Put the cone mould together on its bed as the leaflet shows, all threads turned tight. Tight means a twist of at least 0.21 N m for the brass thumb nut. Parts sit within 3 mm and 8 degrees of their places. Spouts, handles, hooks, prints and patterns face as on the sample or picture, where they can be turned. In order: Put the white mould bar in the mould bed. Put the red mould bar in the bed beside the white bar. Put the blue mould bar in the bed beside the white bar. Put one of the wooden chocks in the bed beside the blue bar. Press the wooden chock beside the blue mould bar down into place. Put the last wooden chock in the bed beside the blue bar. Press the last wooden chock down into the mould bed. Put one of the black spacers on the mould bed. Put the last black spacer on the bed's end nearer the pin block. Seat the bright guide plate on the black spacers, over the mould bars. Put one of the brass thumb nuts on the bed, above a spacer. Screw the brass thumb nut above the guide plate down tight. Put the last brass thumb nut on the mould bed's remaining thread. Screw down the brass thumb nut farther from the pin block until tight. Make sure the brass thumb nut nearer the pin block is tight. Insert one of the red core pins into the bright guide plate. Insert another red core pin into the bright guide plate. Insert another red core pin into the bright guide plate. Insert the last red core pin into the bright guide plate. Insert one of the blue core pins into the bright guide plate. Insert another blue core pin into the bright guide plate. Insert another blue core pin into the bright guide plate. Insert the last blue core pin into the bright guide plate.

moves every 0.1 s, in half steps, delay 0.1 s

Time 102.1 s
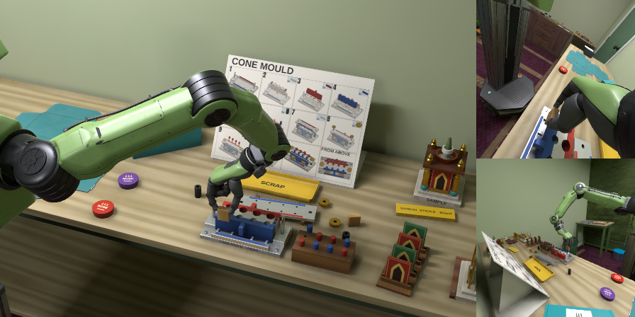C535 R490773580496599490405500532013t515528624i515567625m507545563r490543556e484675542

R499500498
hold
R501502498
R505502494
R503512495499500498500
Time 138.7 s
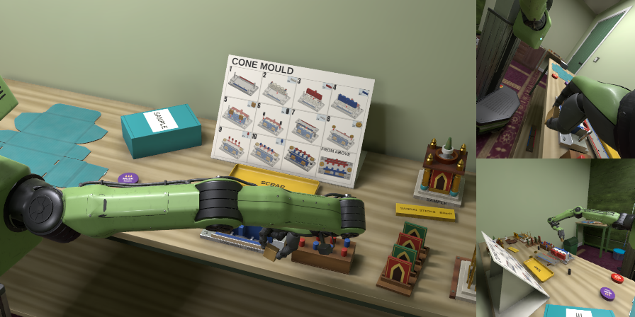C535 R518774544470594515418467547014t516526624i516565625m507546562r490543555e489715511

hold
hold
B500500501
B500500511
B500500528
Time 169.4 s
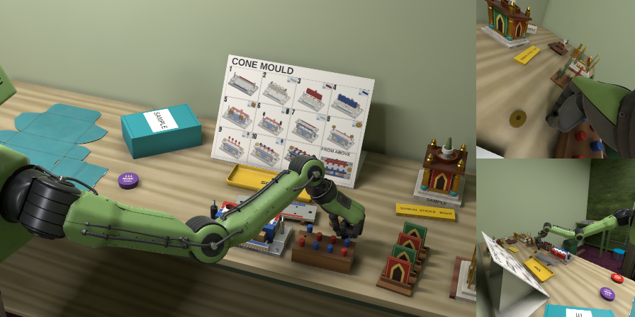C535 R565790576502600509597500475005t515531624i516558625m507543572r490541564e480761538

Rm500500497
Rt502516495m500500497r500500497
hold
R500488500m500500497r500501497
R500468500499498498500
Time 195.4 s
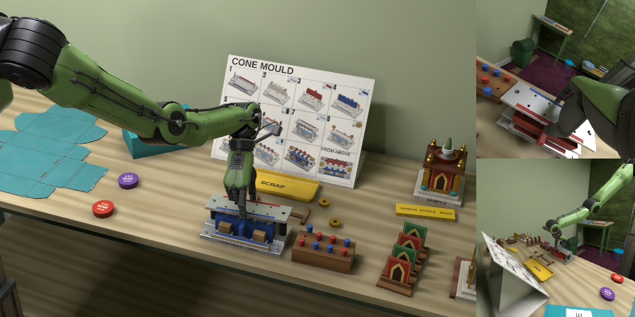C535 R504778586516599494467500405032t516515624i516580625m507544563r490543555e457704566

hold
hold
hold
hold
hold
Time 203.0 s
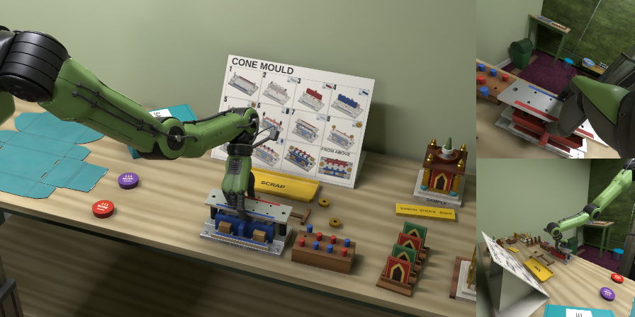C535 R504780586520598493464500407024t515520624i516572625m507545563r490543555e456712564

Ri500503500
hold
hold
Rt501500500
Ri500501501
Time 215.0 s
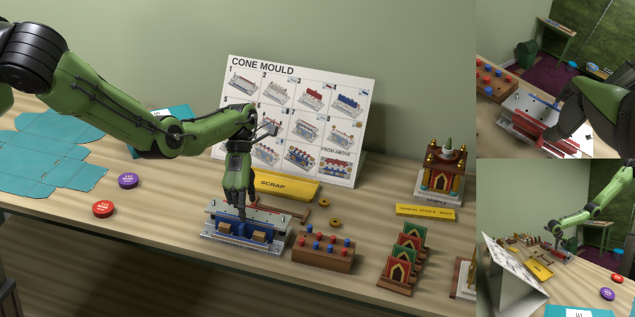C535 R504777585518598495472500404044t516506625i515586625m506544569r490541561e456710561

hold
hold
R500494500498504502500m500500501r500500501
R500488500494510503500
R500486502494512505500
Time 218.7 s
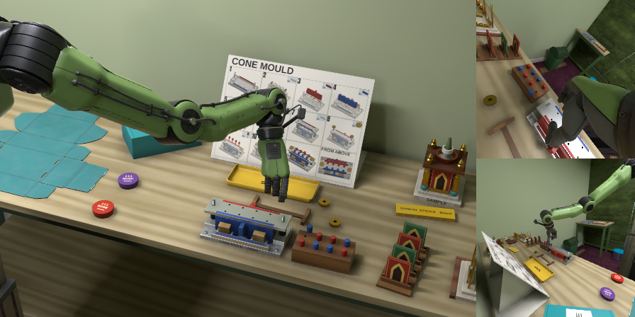C535 R524766587501600508513508401027t516517608i516576607m506544573r490540566e466700561

R539482504504466502500t500502500i501495499m500500499r500500499
R539480504504464502500t500499499i499502500m500500501r500500501
R539480506502464500500
R539482506502464500500i499503501
R537482506502464500500i500501500
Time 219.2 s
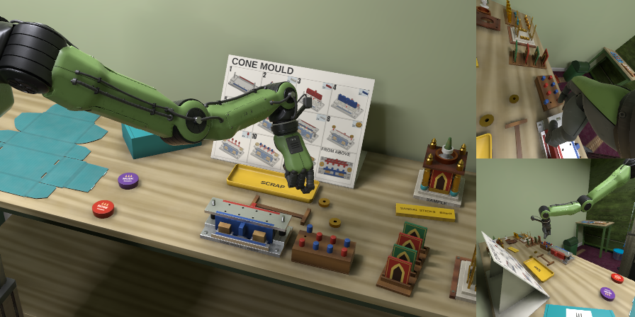C535 R535761588495599511545512412026t516518607i516575607m506544574r490540566e470698557

R537480506500464498500
R537480506500464498500
R535480506500464498500
R535478506498464496500
R535480508497464494500
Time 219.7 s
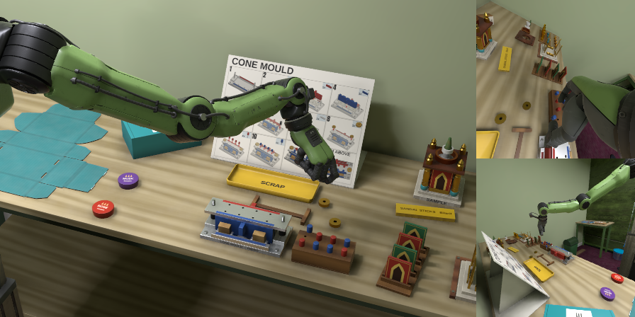C535 R545756590492599509572512432027t516518607i516576607m506544574r490540566e473695556

R533480508497464494500
R533480508495464494500
R533478508495466494500
R531480509495468494500
R527484507495472494500
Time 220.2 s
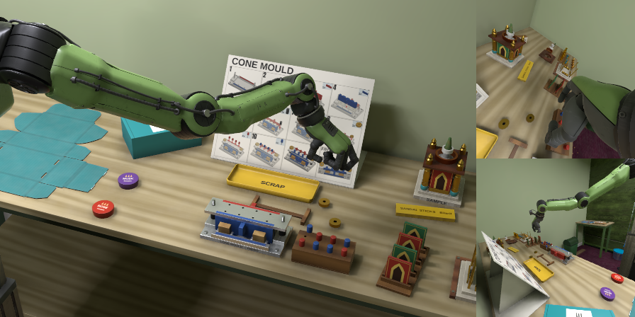C535 R554750591495600503591506460027t516518607i516576607m506544574r490540566e475692555

R521486506495476494500
R515488504495482494500
R510492503498488496500
R506496501
hold
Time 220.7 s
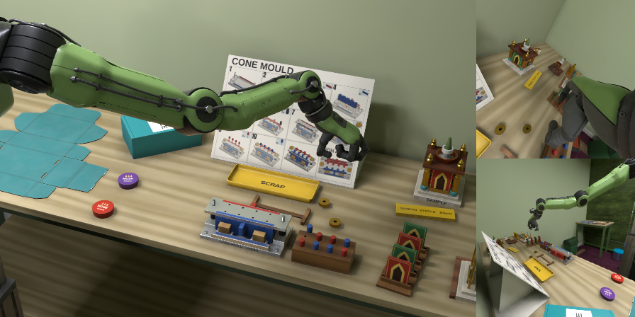C535 R560747593499600498598501479027t516518607i516576607m506544574r490540566e476690555

hold
hold
R498504500
R498512500e500512498
R500522500e500524498
R500534500e500536500
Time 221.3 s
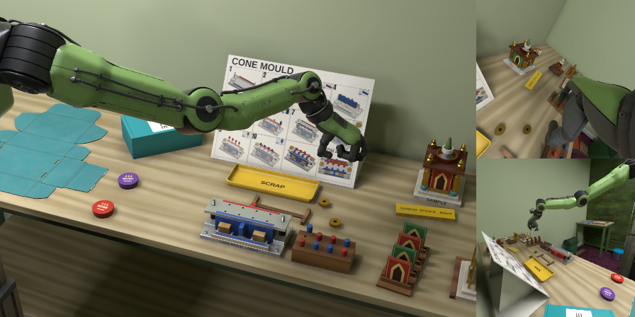C535 R560748593499600498598501479027t516518607i516576607m506544574r490540566e476690555

R500542500e500540500
R500552502e498542502
R500554502e498544502
R500546500e500544500
R500544500e500544498
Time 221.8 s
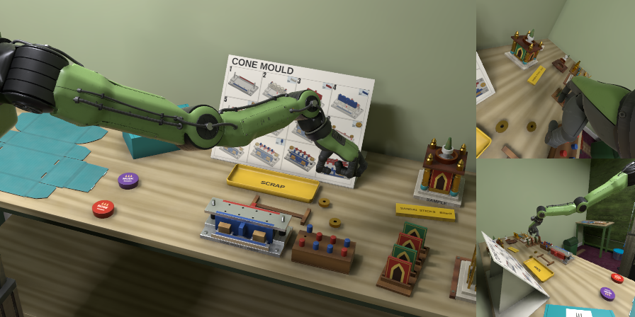C535 R560760593499600498598501479027t516518607i516576607m506544574r490540566e476701555

R500544500e500544498
R500546500e500546500
R500544500e500544500
R500546500e500544500
R500542502e500544500
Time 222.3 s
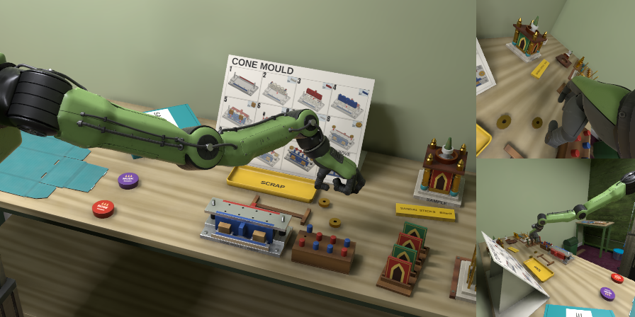C535 R560773593499600498598501479027t516518607i516576607m506544574r490540566e476714555

R500544502e500544500
R500544500e500544500
R500546500e500546500
R500544500e500544500
R500538500e500544498
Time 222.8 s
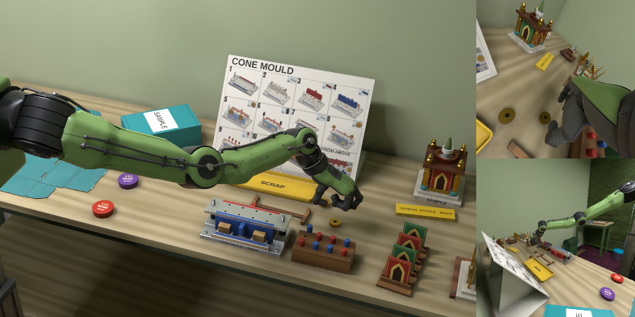C535 R560785593499600498598501479027t516518607i516576607m506544574r490540566e476726555

R500526502e502540498
R500516500
hold
R498500500
hold
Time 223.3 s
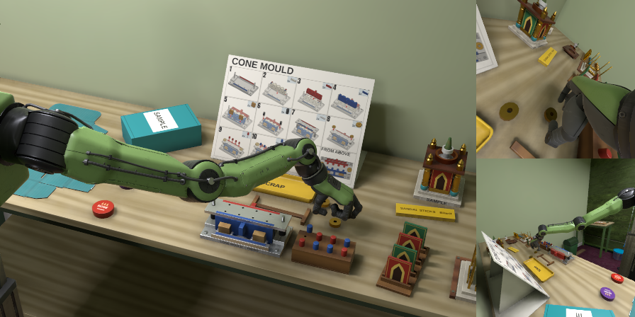C535 R560791593499600498598501479027t516518607i516576607m506544574r490540566e476734555

hold
hold
R500516500502500498500
R500528500504498498500
R500532500502496498500
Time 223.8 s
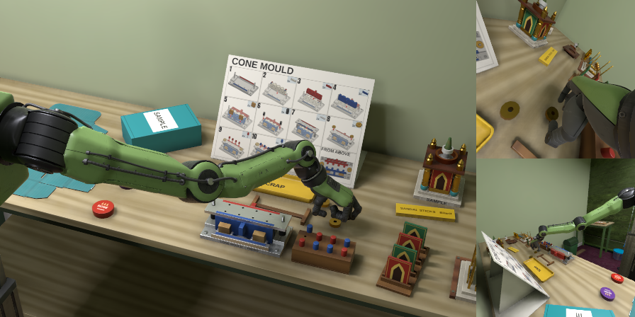C535 R560794593500600499598500479027t516518607i516576607m506544574r490540566e476734555

R500524500502496498500
R500514500
R500504500500498500500
hold
hold
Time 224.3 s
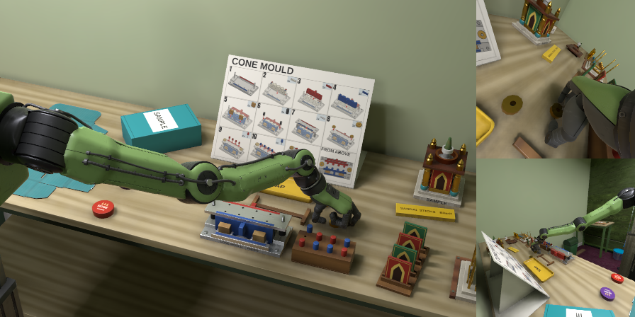C535 R560798593501600500598499482027t516518607i516576607m506544574r490540566e475735555

Rt500504500i500496500
Rt501505500i501495500
hold
Ri501495500
Rt500501500i500495500
Rt500501500i500495500
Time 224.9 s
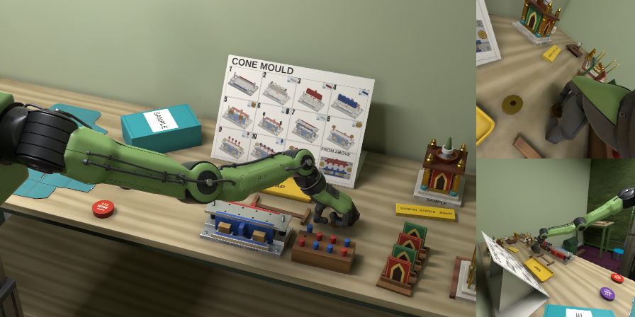C535 R560798593500600500598499482020t517522607i517571607m506544574r490540566e475735555

Rt499496500i500495500
Ri501495500
Ri501495500
Ri501495500
Ri500495500
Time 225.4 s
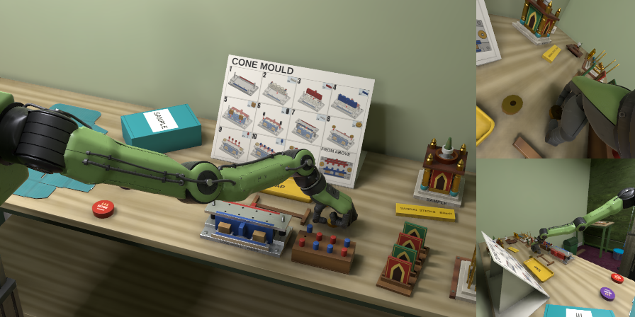C535 R560798593500600500598499482019t516519607i518563608m506544574r490540566e475735555

Ri500495500
Rt500501500i500499500
Rt501505499i501498498m500500499r500500499
Rt501509498i501495496m500500497r500500497
Rt501510497i502492495
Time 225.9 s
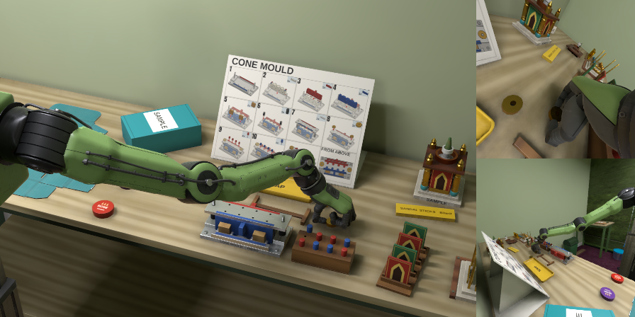C535 R560798593500600500598499482017t516520607i518560608m506544574r490540566e475735555

Rt500507498m500500497r500500497
Rt499504498m500500497r500500497
R500502500m500500497
Rm500500497r500500497
hold
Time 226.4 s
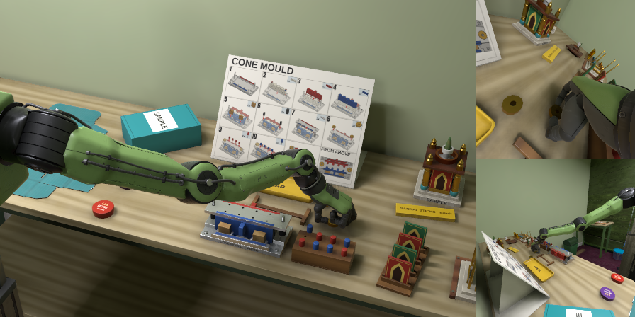C535 R560798593501600500598499482013t518525607i519562608m506544568r490540561e475735555

R500500500m500500497r500501497
R500494500e500494500
R500480500m500500497r500501498e500480500
R500464500e500464500
R498452500e500458500
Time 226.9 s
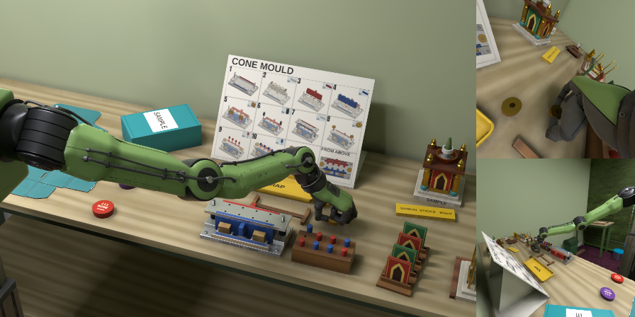C535 R560795593500600500598500482013t518525607i519562608m506544564r490541557e475733555

R498442500m500501499r500501499e502456498
R500446498e502456498
R500452498e500456500
R498456498e500456500
R498454500e500456500
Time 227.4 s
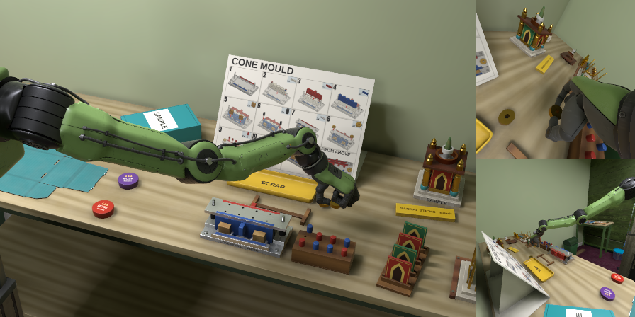C535 R560781593501600499598499482014t518525607i519562608m506545563r490542556e476721555

R498454500e500456500
R500454500e500454502
R500456500e500454502
R498462500e500456502
R498474500e498464502
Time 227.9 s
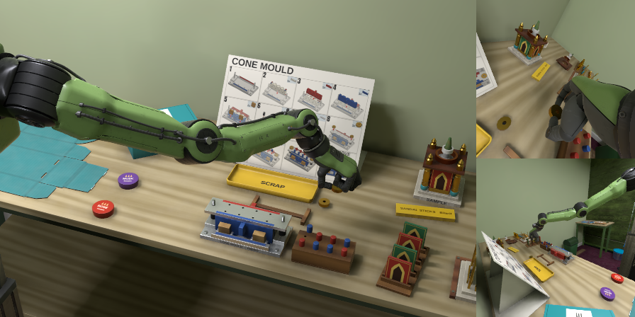C535 R560769593501600500598499482014t518525607i519562608m506545563r490542556e476708555

hold
R500498500
hold
hold
hold
